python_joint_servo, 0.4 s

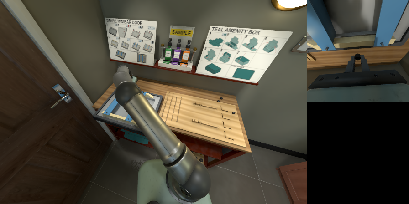R joints -45 57 -35 63 13 48 43, 719 273 117, 40 -16 -90, 36 93 0, 17. Torso joints 469. Base. Camera 10 145 697, 65 -4 -75, -6 -100 0
arm.servo_j([-0.783, 0.996, -0.615, 1.102, 0.223, 0.839, 0.742])
arm.gripper.move(0.017)
torso.move(0.469)
base.move(0.000, 0.000, 0.000)

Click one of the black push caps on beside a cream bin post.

arm.servo_j([-0.762, 1.152, -0.607, 0.756, 0.223, 1.027, 0.848])
arm.gripper.move(0.000)
